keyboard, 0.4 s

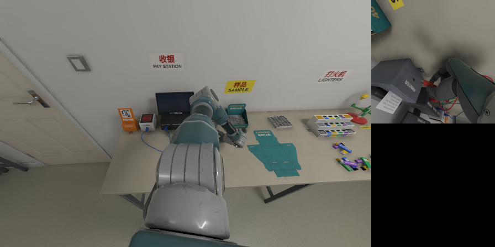R 176 674 542, -63 6 78, 0 100 -7, 0, tips 16 36 124, 16 56 125, 7 45 62, -10 43 56, -22 42 50. Base. Head -83 48. Camera 1544, 0 74 67, 100 0 0

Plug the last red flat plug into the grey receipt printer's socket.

> d3 f3 w19 index 0 1 1 little 1 0 1
